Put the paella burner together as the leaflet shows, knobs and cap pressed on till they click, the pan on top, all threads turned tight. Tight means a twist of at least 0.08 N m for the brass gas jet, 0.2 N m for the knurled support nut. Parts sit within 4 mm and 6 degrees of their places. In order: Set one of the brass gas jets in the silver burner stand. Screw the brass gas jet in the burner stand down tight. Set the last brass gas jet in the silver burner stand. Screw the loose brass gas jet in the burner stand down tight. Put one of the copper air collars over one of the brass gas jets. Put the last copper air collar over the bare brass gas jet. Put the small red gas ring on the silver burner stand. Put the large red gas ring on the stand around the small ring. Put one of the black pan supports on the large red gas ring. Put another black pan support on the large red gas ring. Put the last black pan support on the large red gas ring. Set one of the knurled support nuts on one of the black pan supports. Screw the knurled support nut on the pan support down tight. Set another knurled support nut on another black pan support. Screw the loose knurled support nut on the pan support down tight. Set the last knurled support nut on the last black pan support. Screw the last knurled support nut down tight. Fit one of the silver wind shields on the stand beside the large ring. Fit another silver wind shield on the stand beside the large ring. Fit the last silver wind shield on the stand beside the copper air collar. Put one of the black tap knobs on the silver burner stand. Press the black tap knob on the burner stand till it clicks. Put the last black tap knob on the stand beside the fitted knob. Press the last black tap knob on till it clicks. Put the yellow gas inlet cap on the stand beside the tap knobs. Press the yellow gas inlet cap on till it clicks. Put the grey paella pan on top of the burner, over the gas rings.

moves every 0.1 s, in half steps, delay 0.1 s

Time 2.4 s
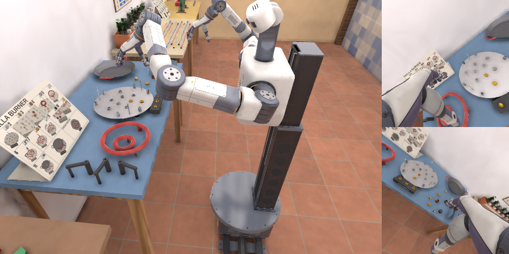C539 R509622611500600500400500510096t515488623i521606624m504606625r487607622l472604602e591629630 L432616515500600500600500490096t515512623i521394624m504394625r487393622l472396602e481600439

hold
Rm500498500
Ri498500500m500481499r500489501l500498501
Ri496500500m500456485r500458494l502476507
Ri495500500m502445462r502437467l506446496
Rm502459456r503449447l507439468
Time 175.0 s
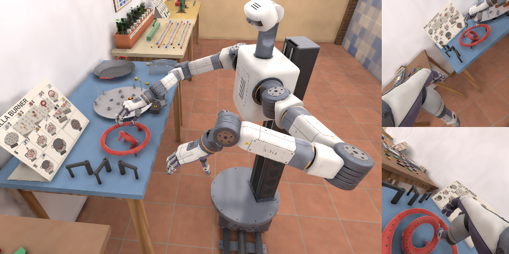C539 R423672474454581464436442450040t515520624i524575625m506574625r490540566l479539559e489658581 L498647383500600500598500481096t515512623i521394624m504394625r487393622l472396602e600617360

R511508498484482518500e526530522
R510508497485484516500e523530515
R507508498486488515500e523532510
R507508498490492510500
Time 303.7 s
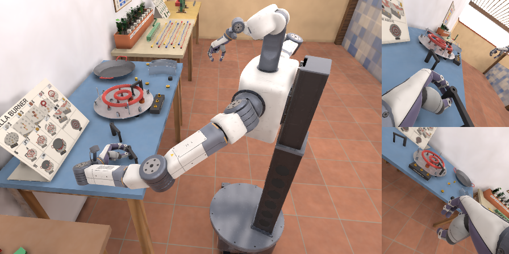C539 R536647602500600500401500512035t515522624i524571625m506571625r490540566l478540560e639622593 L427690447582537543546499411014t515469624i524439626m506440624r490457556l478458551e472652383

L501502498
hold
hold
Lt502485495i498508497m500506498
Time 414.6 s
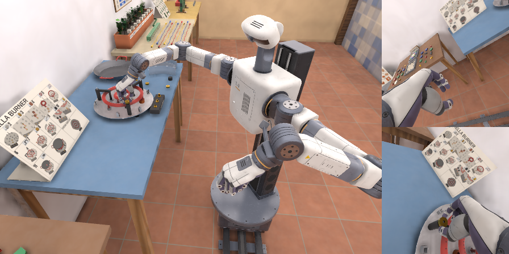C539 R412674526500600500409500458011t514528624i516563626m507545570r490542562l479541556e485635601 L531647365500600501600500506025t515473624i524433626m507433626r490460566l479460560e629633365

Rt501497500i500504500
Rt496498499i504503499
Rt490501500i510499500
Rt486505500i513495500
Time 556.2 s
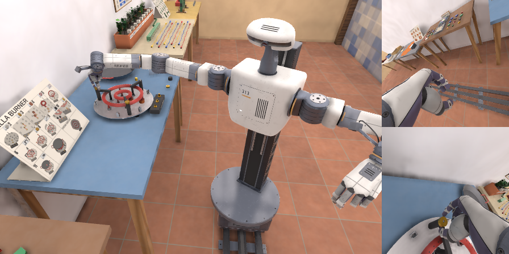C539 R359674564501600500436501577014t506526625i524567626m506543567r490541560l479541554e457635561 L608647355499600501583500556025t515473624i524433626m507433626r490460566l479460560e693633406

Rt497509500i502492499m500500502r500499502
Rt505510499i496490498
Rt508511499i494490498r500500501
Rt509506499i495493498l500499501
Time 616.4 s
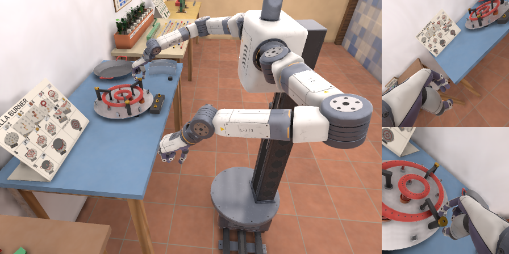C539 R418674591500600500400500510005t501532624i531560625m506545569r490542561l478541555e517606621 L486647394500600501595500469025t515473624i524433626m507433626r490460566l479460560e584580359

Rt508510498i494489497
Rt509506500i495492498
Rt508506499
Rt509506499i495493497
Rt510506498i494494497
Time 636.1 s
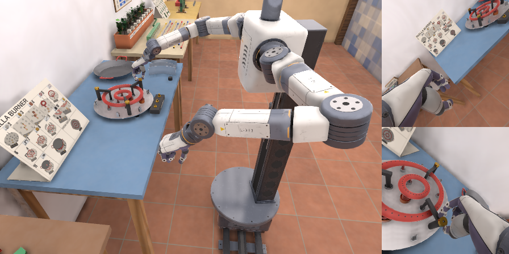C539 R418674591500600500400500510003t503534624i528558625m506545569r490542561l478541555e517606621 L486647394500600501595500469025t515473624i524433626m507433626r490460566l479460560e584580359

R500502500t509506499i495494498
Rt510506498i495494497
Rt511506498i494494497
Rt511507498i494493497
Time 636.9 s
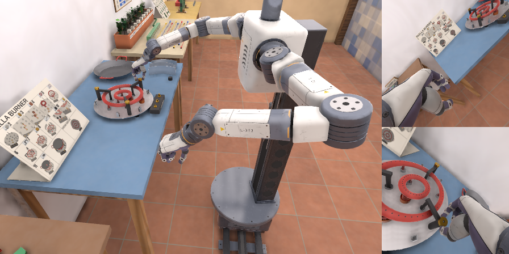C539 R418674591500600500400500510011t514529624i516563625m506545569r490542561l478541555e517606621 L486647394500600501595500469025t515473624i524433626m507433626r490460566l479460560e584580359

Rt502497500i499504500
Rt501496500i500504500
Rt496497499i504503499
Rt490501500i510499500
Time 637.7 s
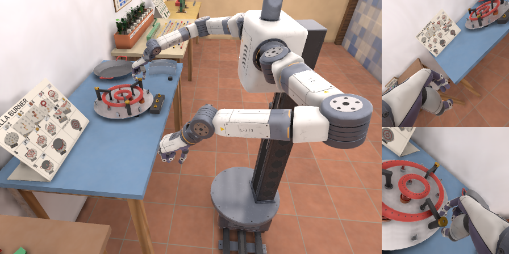C539 R418674591500600500400500510007t500531624i531561625m506545569r490542561l478541555e517606621 L486647394500600501595500469025t515473624i524433626m507433626r490460566l479460560e584580359

Rt507510499i494490498
Rt509507500
Ri495493498
Rt509506499i495494498
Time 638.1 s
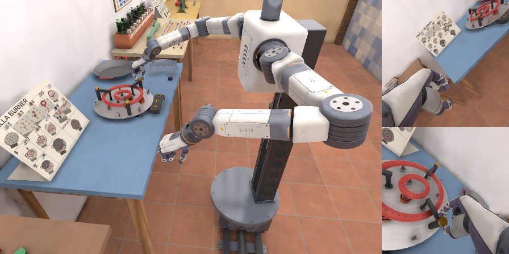C539 R418674591500600500400500510003t503534624i528558625m506545569r490542561l478541555e517606621 L486647394500600501595500469025t515473624i524433626m507433626r490460566l479460560e584580359

Rt510506498i495494497
Rt510506498i494494497
Rt511507498i494493497
Rt511508497i494493497
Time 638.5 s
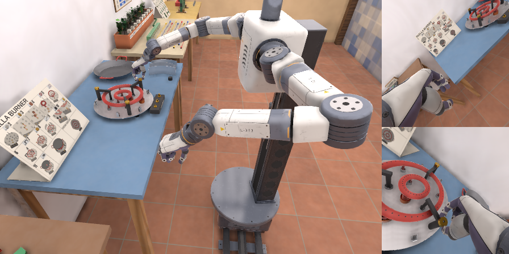C539 R418674591500600500400500510007t506531624i523561625m506545569r490542561l478541555e517606621 L486647394500600501595500469025t515473624i524433626m507433626r490460566l479460560e584580359

Rt510509497i495492497
Rt509510497
Rt504500500i497500500
Rt503498500i499503500
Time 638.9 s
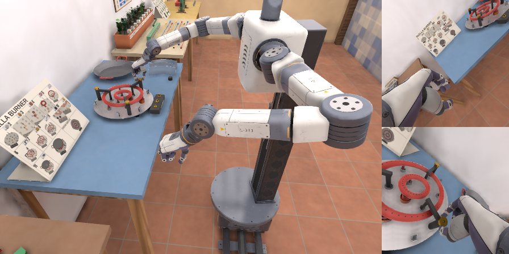C539 R418674591500600500400500510011t515528624i516564625m506545569r490542561l478541555e517606621 L486647394500600501595500469025t515473624i524433626m507433626r490460566l479460560e584580359

Rt502496500i499504500
Rt499497500i502503500
Rt492499500i507501500
Rt487503500i512497500
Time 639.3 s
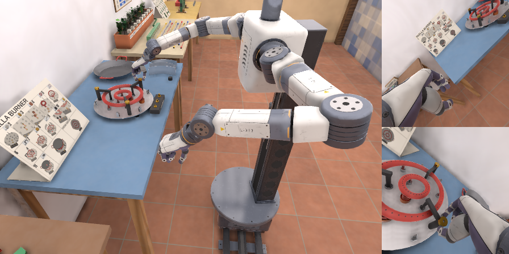C539 R418674591500600500400500510016t515525624i517567626m506545569r490542561l478541555e517606621 L486647394500600501595500469025t515473624i524433626m507433626r490460566l479460560e584580359

Rt486507500i513494500
Rt492508499i508493499
Rt499509500i501492499
Rt506510499i496490498
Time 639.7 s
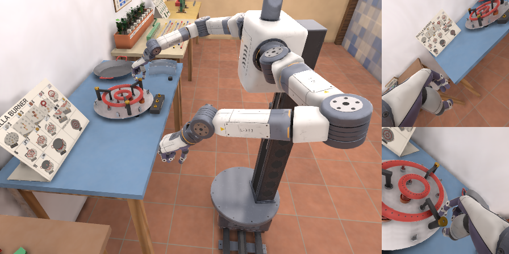C539 R418674591500600500400500510006t501532624i531561625m506545569r490542561l478541555e517606621 L486647394500600501595500469025t515473624i524433626m507433626r490460566l479460560e584580359

Rt508510499i494490498
Rt509506499i495493498
hold
Rt509506499i495494497
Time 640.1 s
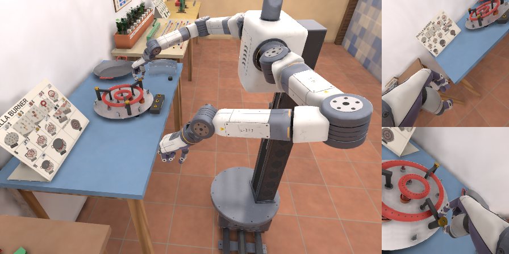C539 R418674591500600500400500510003t503534624i528558626m506545569r490542561l478541555e517606621 L486647394500600501595500469025t515473624i524433626m507433626r490460566l479460560e584580359

Rt510506498i494494497
Rt511506498i494494497
Rt512507497i494493497
Rt511509497i495492497
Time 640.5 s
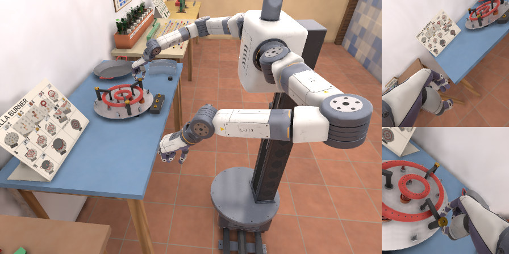C539 R418674591500600500400500510008t508530624i523562625m506545569r490542561l478541555e517606621 L486647394500600501595500469025t515473624i524433626m507433626r490460566l479460560e584580359

Rt509510497i495491497
Rt508511497
Rt503499500i497501500
Rt502496500i499504500
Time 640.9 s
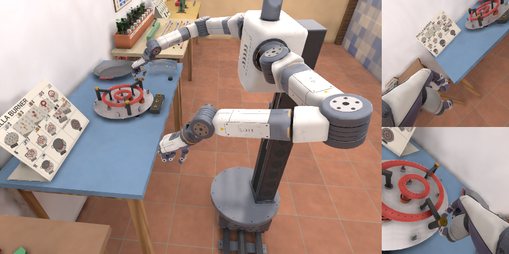C539 R418674591500600500400500510011t515528624i515564625m506545569r490542561l478541555e517606621 L486647394500600501595500469025t515473624i524433626m507433626r490460566l479460560e584580359

Rt500496500i501504500
Rt495498500i506502500
Rt489502500i511499500
Rt485506500i513495500
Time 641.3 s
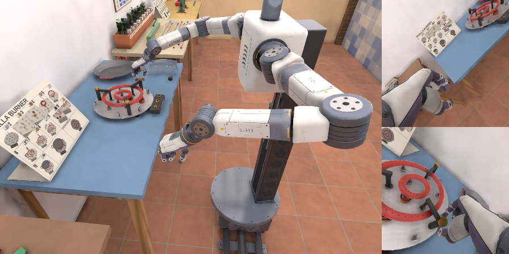C539 R418674591500600500400500510016t513525624i519567626m506545569r490542561l478541555e517606621 L486647394500600501595500469025t515473624i524433626m507433626r490460566l479460560e584580359

Rt489508500i510493500
Rt496508499i503492499
Rt504509499i497491498
Rt508510498i494490497
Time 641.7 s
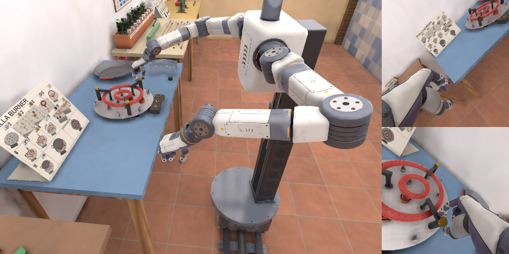C539 R418674591500600500400500510003t501534624i529558625m506545569r490542561l478541555e517606621 L486647394500600501595500469025t515473624i524433626m507433626r490460566l479460560e584580359

Rt509507500
Ri496493498
Rt509506499i496493498
Rt510506498i495494497
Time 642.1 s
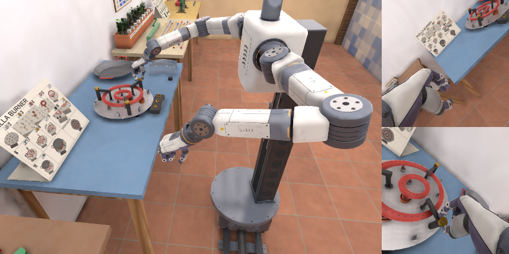C539 R418674591500600500400500510003t503534624i527559625m506545569r490542561l478541555e517606621 L486647394500600501595500469025t515473624i524433626m507433626r490460566l479460560e584580359

Rt511506498i494494497
Rt511507498i493493497
Rt511508497i493492497
Rt511509497
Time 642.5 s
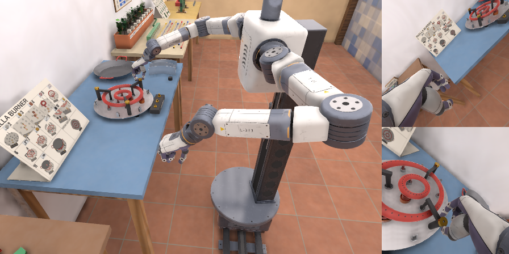C539 R418674591500600500400500510009t509530624i520563626m506545569r490542561l478541555e517606621 L486647394500600501595500469025t515473624i524433626m507433626r490460566l479460560e584580359

Ri497491497
Rt504500500i497500500
Rt502497500i498503500
Rt501496500i499504500
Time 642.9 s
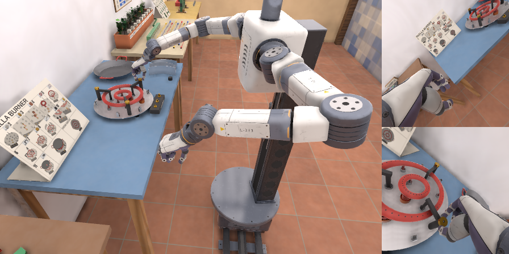C539 R418674591500600500400500510012t515528624i515564626m506545569r490542561l478541555e517606621 L486647394500600501595500469025t515473624i524433626m507433626r490460566l479460560e584580359

Rt497497500i503503500
Rt492500500i509501500
Rt487504500i513496500
Rt487507500i513494500
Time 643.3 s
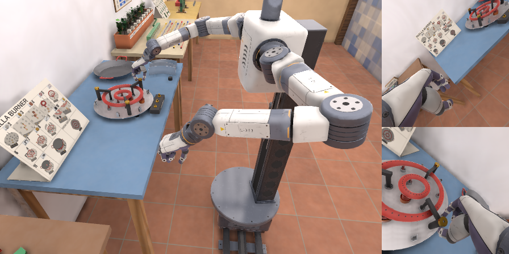C539 R418674591500600500400500510015t508526624i524566626m506545569r490542561l478541555e517606621 L486647394500600501595500469025t515473624i524433626m507433626r490460566l479460560e584580359

Rt493508499i507493499
Rt501509499i500492498
Rt507511499i495489498
Rt508510499i494490498
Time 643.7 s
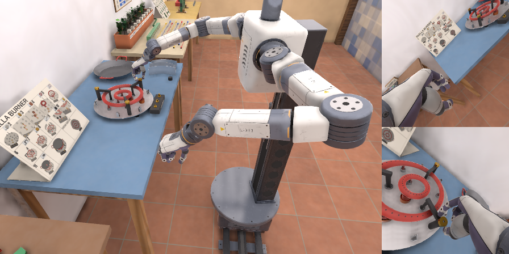C539 R418674591500600500400500510002t502534624i529558625m506545569r490542561l478541555e517606621 L486647394500600501595500469025t515473624i524433626m507433626r490460566l479460560e584580359

Rt508506499i495493498
Rt509506499i495494497
Rt509506499i494494497
Rt510506498i494494497
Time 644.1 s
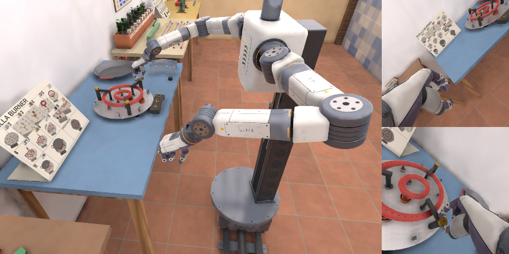C539 R418674591500600500400500510005t504533624i526559625m506545569r490542561l478541555e517606621 L486647394500600501595500469025t515473624i524433626m507433626r490460566l479460560e584580359

Rt511507498i494494497
Rt511508497i494493497
Rt511509497i495492497
Rt510510497i496491497
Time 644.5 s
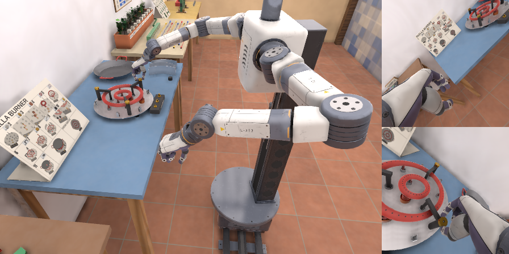C539 R418674591500600500400500510010t511529624i519563625m506545569r490542561l478541555e517606621 L486647394500600501595500469025t515473624i524433626m507433626r490460566l479460560e584580359

hold
Rt503499500i498502500
Rt501496500i499504500
Rt499496500i501504500
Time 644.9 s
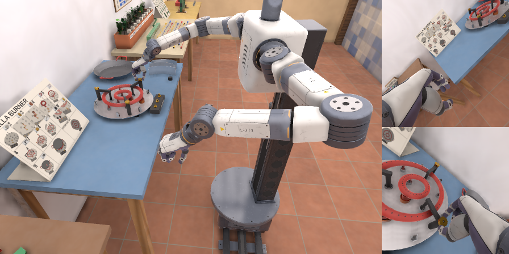C539 R418674591500600500400500510012t516528624i515565625m506545569r490542561l478541555e517606621 L486647394500600501595500469025t515473624i524433626m507433626r490460566l479460560e584580359

Rt493498500i506502500
Rt488502500i512498500
Rt486506500i513494500
Rt490508500i509493500
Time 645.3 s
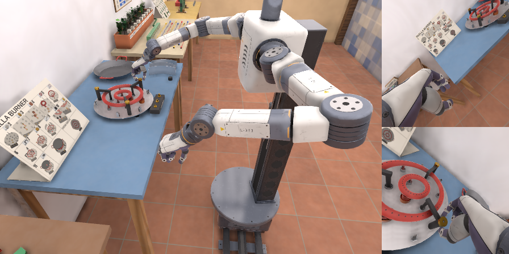C539 R418674591500600500400500510015t507526624i525566625m506545569r490542561l478541555e517606621 L486647394500600501595500469025t515473624i524433626m507433626r490460566l479460560e584580359

Rt498509499i502492499
Rt505510499i496490498
Rt508510498i494490497
Rt509506500i495493498
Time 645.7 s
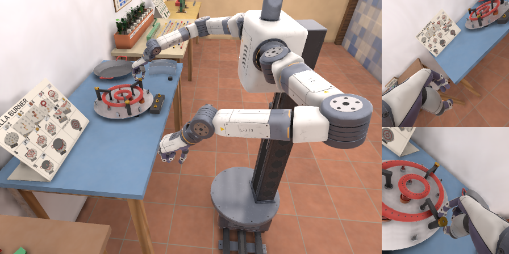C539 R418674591500600500400500510002t502534624i528558625m506545569r490542561l478541555e517606621 L486647394500600501595500469025t515473624i524433626m507433626r490460566l479460560e584580359

hold
Rt509506499i495493498
Rt510506498i495493497
Rt511506498i494493497
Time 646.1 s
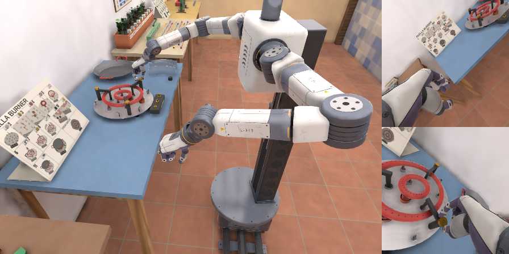C539 R418674591500600500400500510005t504533624i526560626m506545569r490542561l478541555e517606621 L486647394500600501595500469025t515473624i524433626m507433626r490460566l479460560e584580359

Rt512507498i494493497
Rt511508498i494492497
Rt510510497i495491497
Rt508511497
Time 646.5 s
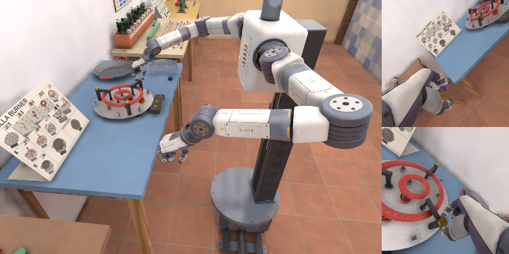C539 R418674591500600500400500510010t511529624i519563626m506545569r490542561l478541555e517606621 L486647394500600501595500469025t515473624i524433626m507433626r490460566l479460560e584580359

Rt504500499i498501499
Rt502497499i499504499
Rt501496500i500504500
Rt496498500i504503500
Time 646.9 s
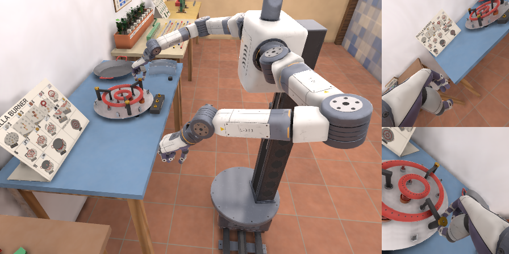C539 R418674591500600500400500510015t516526624i516566625m506545569r490542561l478541555e517606621 L486647394500600501595500469025t515473624i524433626m507433626r490460566l479460560e584580359

R500500500t490501500i509499500
Rt486505500i513495500
Rt488507500i512493500
Rt494508500i505493500
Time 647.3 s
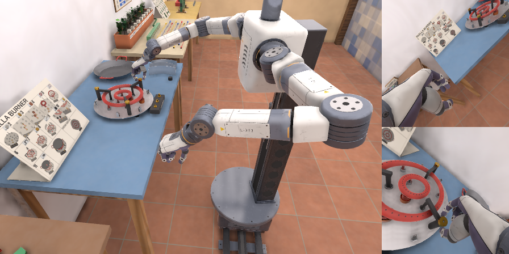C539 R418674591500600500400500510012t504528624i527564625m506545569r490542561l478541555e517606621 L486647394500600501595500469025t515473624i524433626m507433626r490460566l479460560e584580359

Rt502509499i498491498
Rt507510499i494490498
Rt509507499
hold
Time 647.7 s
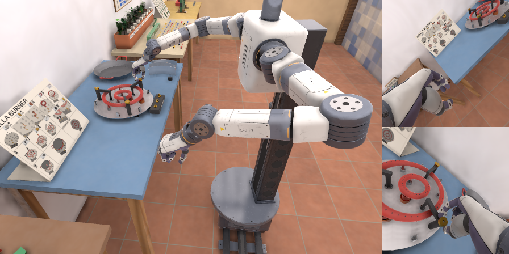C539 R418674591500600500400500510002t502535624i528558625m506545569r490542561l478541555e517606621 L486647394500600501595500469025t515473624i524433626m507433626r490460566l479460560e584580359

Rt509506499i495493497
Rt509506499i494494497
Rt511506498i494494497
Rt511507498i494493497
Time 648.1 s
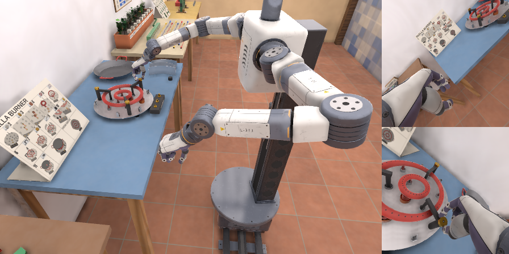C539 R418674591500600500400500510006t505532624i524561626m506545569r490542561l478541555e517606621 L486647394500600501595500469025t515473624i524433626m507433626r490460566l479460560e584580359

Rt512508497i495492497
Rt511509497i495491497
Ri496491497
Rt504500500i496500500
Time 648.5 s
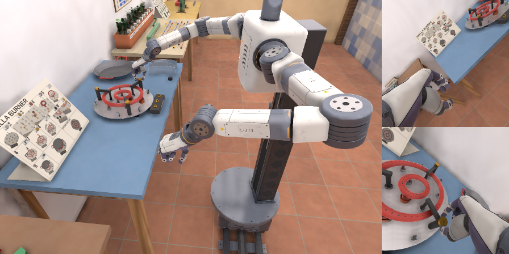C539 R418674591500600500400500510011t514529624i517563626m506545569r490542561l478541555e517606621 L486647394500600501595500469025t515473624i524433626m507433626r490460566l479460560e584580359

Rt503498500i498503500
Rt501496500i499504500
Rt498497499i502503499
Rt492499500i507501500
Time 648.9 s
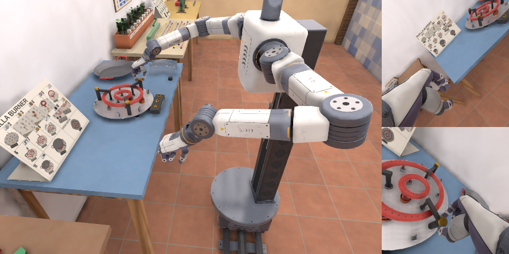C539 R418674591500600500400500510016t515525624i516567625m506545569r490542561l478541555e517606621 L486647394500600501595500469025t515473624i524433626m507433626r490460566l479460560e584580359

Rt487503500i512497500
Rt486507500i513494500
Rt492508500i508493500
Rt500509500i501492499
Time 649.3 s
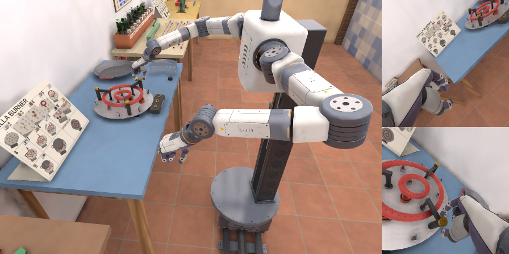C539 R418674591500600500400500510008t500530624i530562626m506545569r490542561l478541555e517606621 L486647394500600501595500469025t515473624i524433626m507433626r490460566l479460560e584580359

Rt507510499i496490498
Rt508510499i494490497
Rt508506499i495493498
Rt508506499
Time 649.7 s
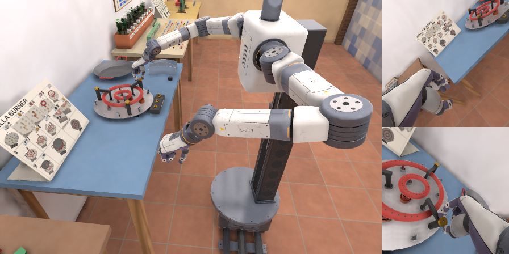C539 R418674591500600500400500510003t503534624i527559625m506545569r490542561l478541555e517606621 L486647394500600501595500469025t515473624i524433626m507433626r490460566l479460560e584580359

Rt509506498i495493497
Rt510506498
Rt511506498i494494497
Rt512507498i494493497
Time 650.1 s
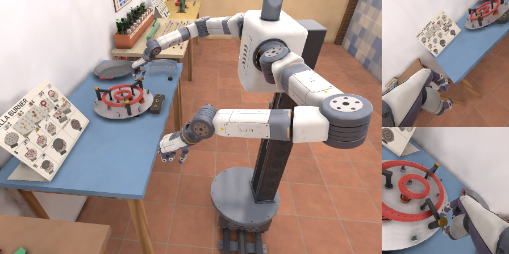C539 R418674591500600500400500510006t505532624i525560625m506545569r490542561l478541555e517606621 L486647394500600501595500469025t515473624i524433626m507433626r490460566l479460560e584580359

Rt512508498i494492497
Rt510510497i495491497
hold
Rt503499500i498501500
